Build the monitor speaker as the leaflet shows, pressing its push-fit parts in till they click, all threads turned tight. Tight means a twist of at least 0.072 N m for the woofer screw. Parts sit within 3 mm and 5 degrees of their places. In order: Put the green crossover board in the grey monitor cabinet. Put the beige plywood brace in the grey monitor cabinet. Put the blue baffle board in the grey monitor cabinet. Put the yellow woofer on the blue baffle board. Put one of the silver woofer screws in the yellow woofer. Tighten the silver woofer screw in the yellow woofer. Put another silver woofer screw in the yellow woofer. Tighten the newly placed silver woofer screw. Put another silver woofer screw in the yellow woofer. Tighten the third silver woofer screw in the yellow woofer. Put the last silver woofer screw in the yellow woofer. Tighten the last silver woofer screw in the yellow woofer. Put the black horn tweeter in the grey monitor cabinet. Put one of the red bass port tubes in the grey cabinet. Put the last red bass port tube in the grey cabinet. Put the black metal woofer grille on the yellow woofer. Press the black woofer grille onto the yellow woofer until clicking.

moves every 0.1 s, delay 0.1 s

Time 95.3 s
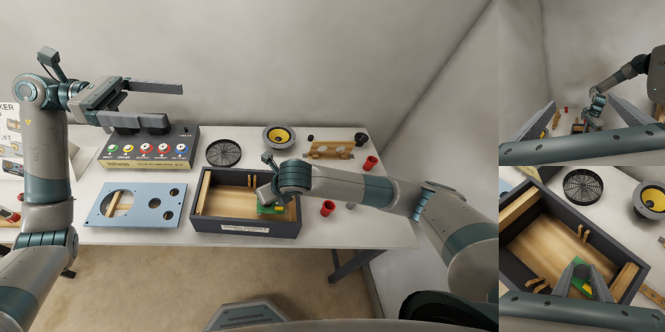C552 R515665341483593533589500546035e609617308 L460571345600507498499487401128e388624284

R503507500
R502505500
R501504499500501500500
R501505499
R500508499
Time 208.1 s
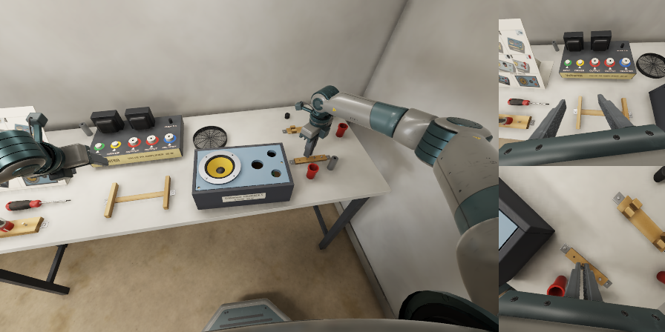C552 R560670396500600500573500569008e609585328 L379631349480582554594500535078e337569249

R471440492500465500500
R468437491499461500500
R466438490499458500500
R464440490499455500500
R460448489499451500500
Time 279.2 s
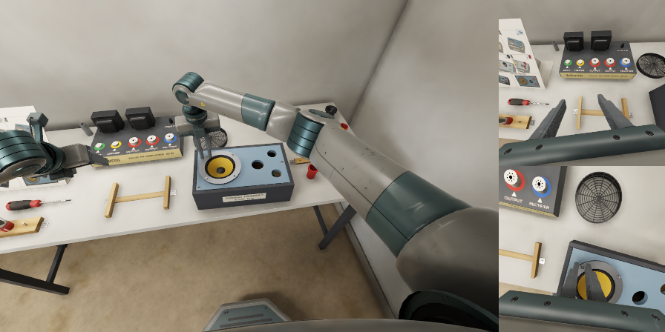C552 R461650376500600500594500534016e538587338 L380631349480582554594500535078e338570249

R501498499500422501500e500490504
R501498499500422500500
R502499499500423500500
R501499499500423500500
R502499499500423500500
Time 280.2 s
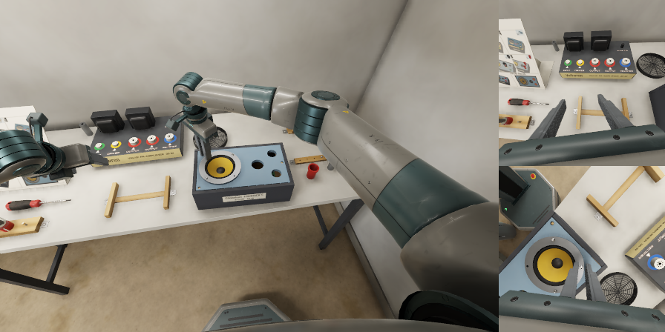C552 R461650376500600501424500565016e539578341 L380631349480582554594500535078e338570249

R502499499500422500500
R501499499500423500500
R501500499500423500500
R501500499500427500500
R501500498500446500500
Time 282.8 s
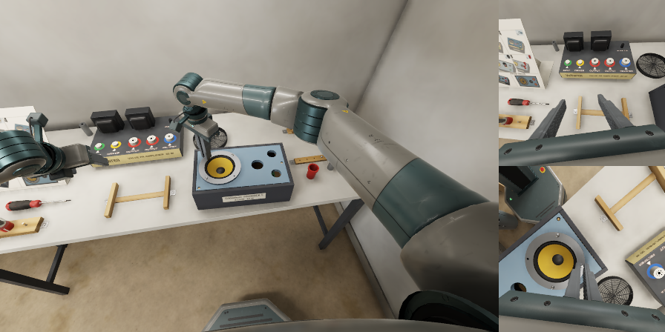C552 R462651376501600500429500571007e539578340 L380631349480582554594500535078e338570249

R499499499500578501500
R499499499501578501500
R499499499501578501500
R499499499501578501500e495514495
R499499500501578501500
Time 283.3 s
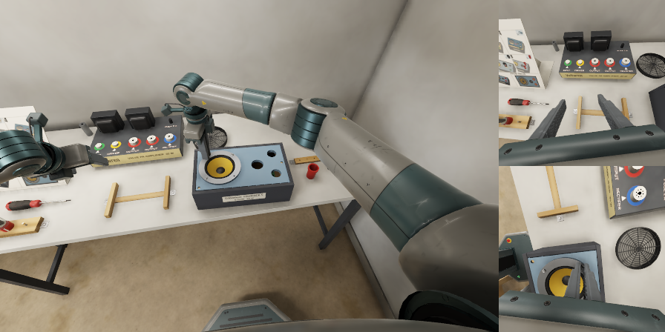C552 R462651376501600500526500597007e538582339 L380631349480582554594500535078e338570249

R499499500501578501500
R499498500501578501500
R499498500501578501500
R499498500501578501500
R499498500501578501500e492516492
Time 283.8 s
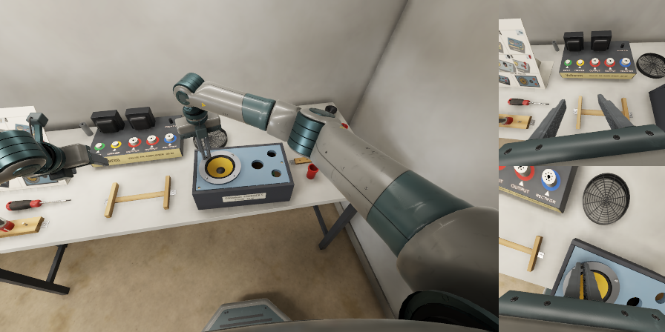C552 R462651376501600500597500526007e538587338 L380631350480582554594500535078e338570249

R500498500501578501500
R500498500501578501500
R500498500500578501500
R500498500500578500500
R501498500500575500500
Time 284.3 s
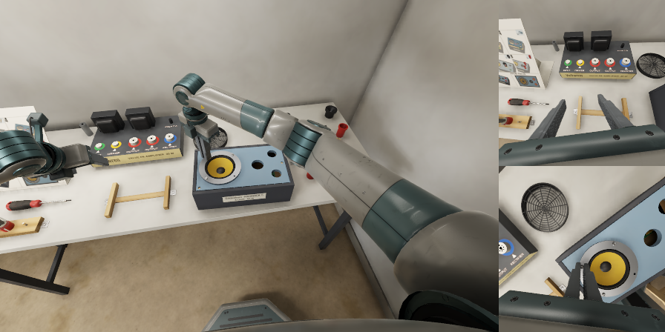C552 R461651376500600500571500430007e536593334 L380631349480582554594500535078e338570249

R501498500500555500500
R501498500500529500510
R501497500500490500509
R501497499501459500500
R502498499501437500500
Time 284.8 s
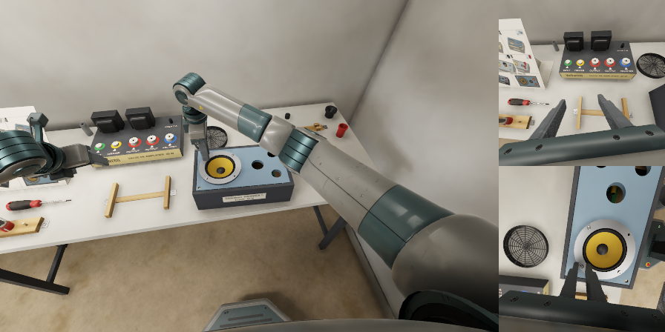C552 R461651376500600500515500401016e534596333 L380631349480582554594500535078e338570249

R502499499500427500500e505487507
R501498499500424501500
R501499499499423500500
R501498499500423500500
R502498499500423500500
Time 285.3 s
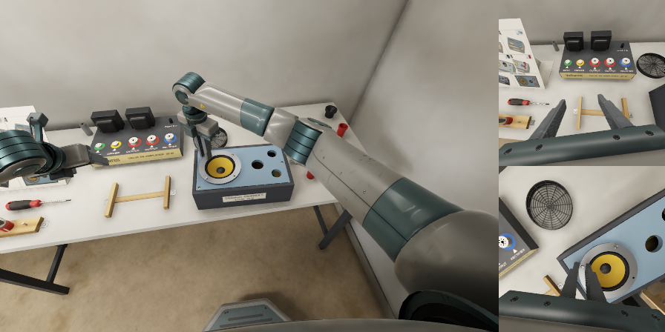C552 R461650376500600500588500453016e536591336 L380631349480582554594500535078e338570249

R502499499500423501500
R501499499500423500500
R501499499500422500500e499489504
R501498499500422500500
R501499499499422500500
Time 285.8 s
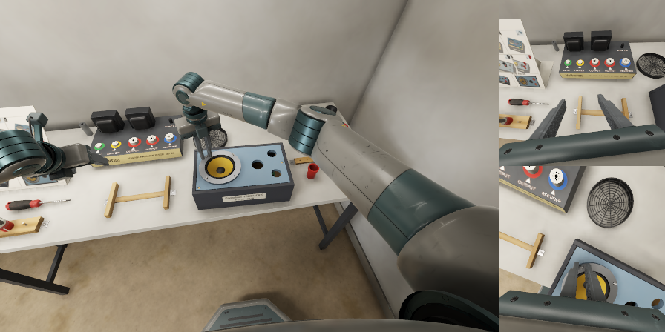C552 R461650376500600501585500552016e538585338 L380631349480582554594500535078e338570249

R501498499499423500500
R502499499500423500500
R501499499500423501500
R502499499500423500500
R501498499500423500500
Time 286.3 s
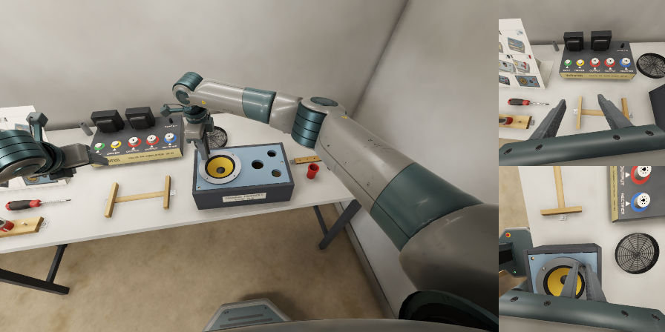C552 R461650376500600500497500600016e539580340 L380631349480582554594500535078e338569249

R501499498500423500500
R501499499500422500500e497494501
R501499499500422500500
R501499499500422500500
R501499499500423500500
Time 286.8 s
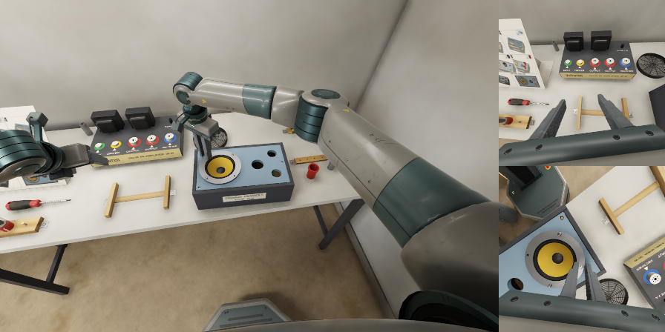C552 R461650376500600500412500547016e540577341 L380631349480582554594500535078e338569249

R501499499500423500500
R501500499500423500500
R502500499500426500500
R501500499500446500500
R501499499500468500500
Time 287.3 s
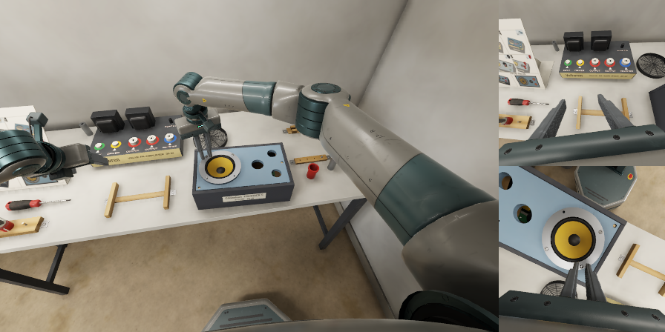C552 R461650376500600500415500448016e540574342 L380631349480582554594500535078e338569249

hold
hold
hold
hold
R501499499500500500484
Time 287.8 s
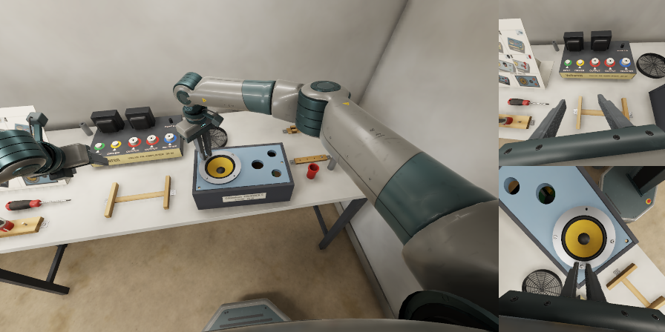C552 R461651376500600500432500426016e539573342 L380631349480582554594500535078e338569249

hold
hold
hold
R501499498500504500500
R501499498500524500500
R501499498500546500500
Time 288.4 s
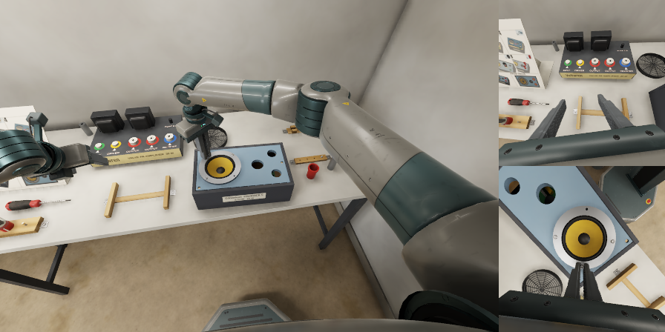C552 R461651376500600500432500427008e539573342 L380631349480582554594500535078e338569249

R501499498500564500500e497510497
R501499498500573500500
R501499498500576500500
R500499498500578501500
R500499498500578501500
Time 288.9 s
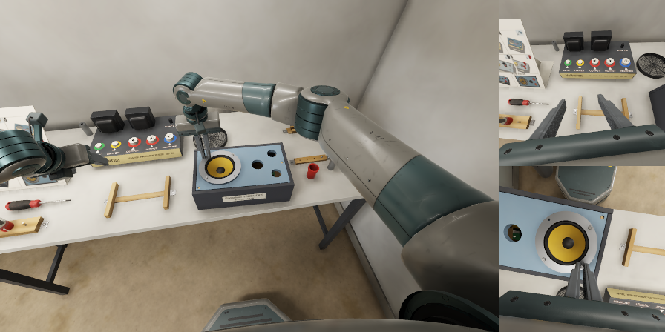C552 R462651376501600500400501495008e539575341 L380631349480582554594500535078e338569249

R500499498500578501500
R500499498500578501500
R499499498500578501500
R499499498500578501500e496513496
R499499499500578501500
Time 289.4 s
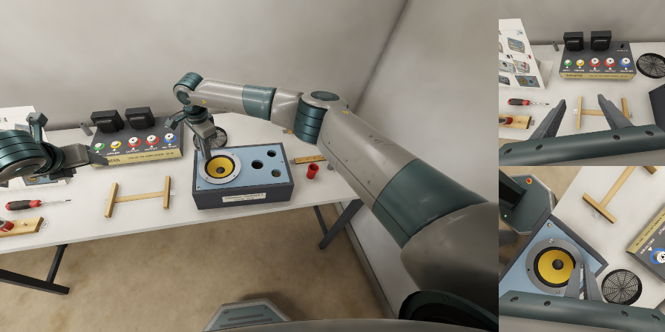C552 R462651376501600500446500584008e539578340 L380631349480582554594500535078e338569249

R499499499501578501500
R499499499501578501500
R499499499501577501500
R499499500501577501500
R499499500501578501500e494514494
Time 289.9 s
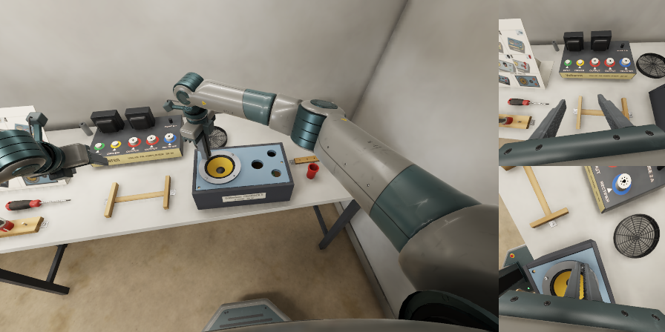C552 R462651376501600500546500589008e539583339 L380631349480582554594500535078e338569249

R499499500501578501500
R499499500501578501500
R499499501501578501500
R499499501501578501500
R500499501501578500500
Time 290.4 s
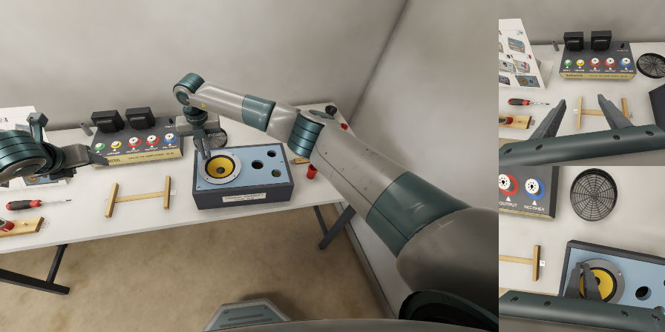C552 R462651376500600500600500505008e537588337 L380631350480582554594500535078e338570249

R500498501501578500500e490516491
R500498501501578500500
R501498500501578501500
R501498500501574501500
R501498500501555501500
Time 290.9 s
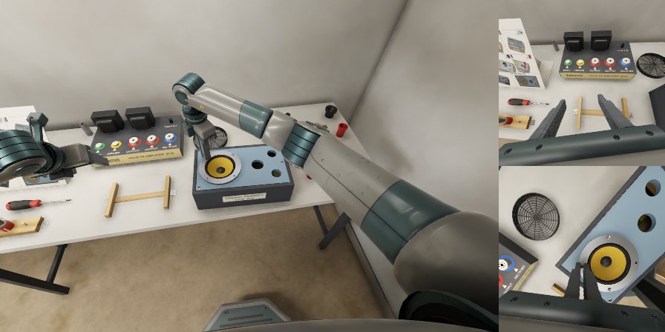C552 R461651376501600500554499416008e535594334 L380631350480582554594500535078e338570249

R501498500500528500510
R501497500500490500508
R501497499500458500500
R502498499500437500500
R502498499500427500500
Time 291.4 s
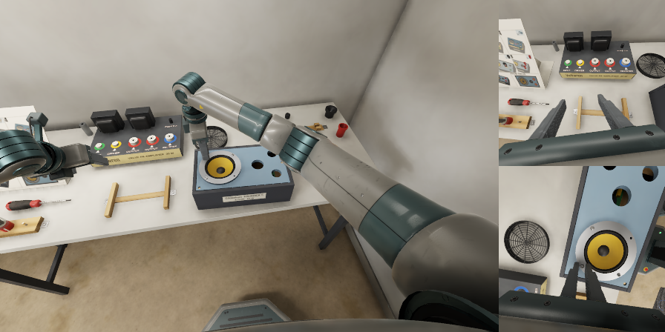C552 R461650376500600500528500404016e534595333 L380631349480582554594500535078e338570249

R501498499500424501500
R501499498500423500500
R501499499500423500500
R502499499500423500500e501488505
R501498499500423500500
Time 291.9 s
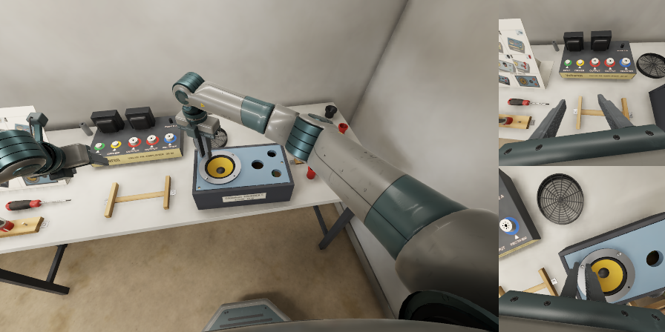C552 R461650376500600500596500472016e537589337 L380631349480582554594500535078e338570249

R501499499500423500500
R501498499500422501500
R502498499499422500500
R502499499499422500500
R501499499500423500500
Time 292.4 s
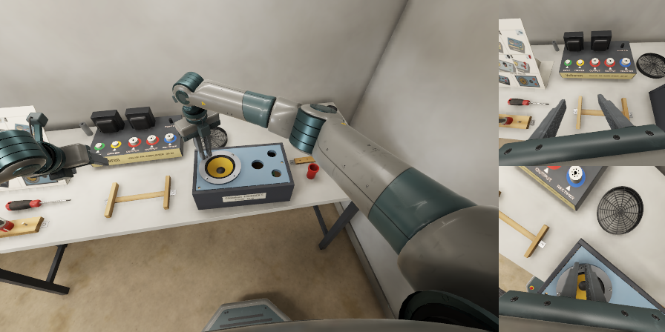C552 R461650376500600500572500569016e539584339 L380631349480582554594500535078e338570249

R501499499500423500500
R501499499500423500500e498491502
R501498499500423500500
R501499499499423500500
R502499499500423500500
